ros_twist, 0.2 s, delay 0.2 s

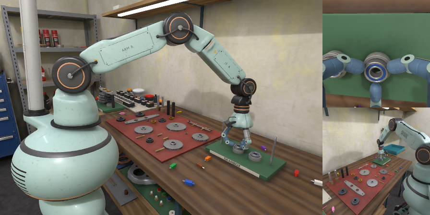R 419 -446 843, -10 -8 -99, 70 71 -13, 36, tips 0 -27 131, 22 13 132, -23 12 132. Base. Camera -362 -630 1246, 76 58 -30, 61 -79 1

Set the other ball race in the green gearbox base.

twist: {linear: {x: -0.002, y: -0.001, z: 0.012}, angular: {x: 0.09, y: -0.12, z: 0.00}}
gripper: {position: 0.039}
thumb: {thumb_x: 0.000, thumb_y: -0.003, thumb_z: 0.005}
index: {index_x: 0.000, index_y: 0.000, index_z: 0.000}
middle: {middle_x: -0.006, middle_y: 0.006, middle_z: 0.006}
cmd_vel: {linear: {x: 0.000, y: 0.000}, angular: {z: 0.00}}
